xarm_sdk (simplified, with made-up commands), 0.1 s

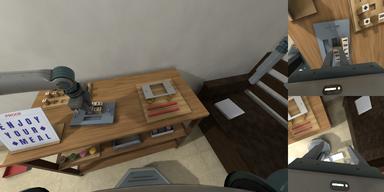R 388 -473 325, 0 0 -100, -30 -96 0, 102. L 497 277 61, 12 0 -99, 99 1 12, 23. Base. Camera 131 -6 585, 65 -4 -76, -6 -100 0
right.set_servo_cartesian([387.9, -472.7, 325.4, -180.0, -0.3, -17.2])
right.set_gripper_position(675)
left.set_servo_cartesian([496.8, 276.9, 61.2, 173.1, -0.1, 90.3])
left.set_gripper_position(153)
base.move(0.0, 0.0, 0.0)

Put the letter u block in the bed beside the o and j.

right.set_servo_cartesian([387.9, -472.6, 325.5, -180.0, -0.3, -17.2])
left.set_servo_cartesian([494.8, 277.2, 58.1, 173.3, -0.1, 90.1])
left.set_gripper_position(99)
